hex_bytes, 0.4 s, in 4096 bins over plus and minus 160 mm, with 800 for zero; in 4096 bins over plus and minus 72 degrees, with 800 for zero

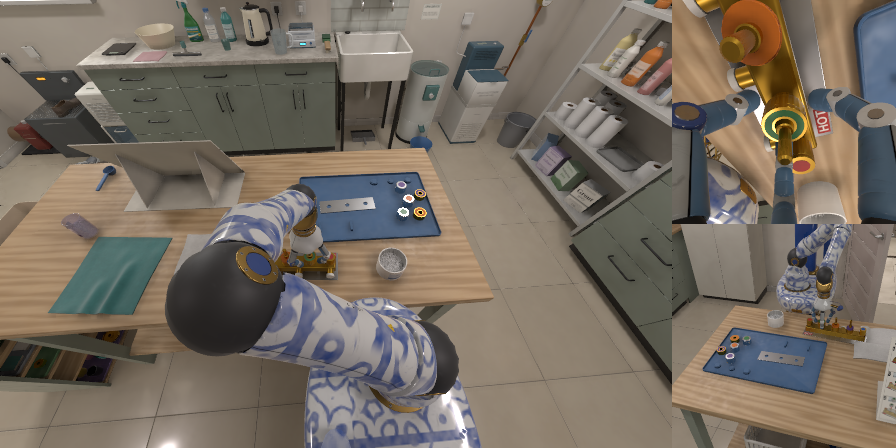R -80 645 346, 0 100 -1, 74 1 68, 48, tips 0 -32 146, 28 16 147, -28 16 146. Base. Head -4 54. Camera 1588, 0 81 59, 100 0 0

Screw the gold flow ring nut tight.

8037FF8088017FF7D8ADD80080F8017DB7F37FF81C7F37FF800800800800800
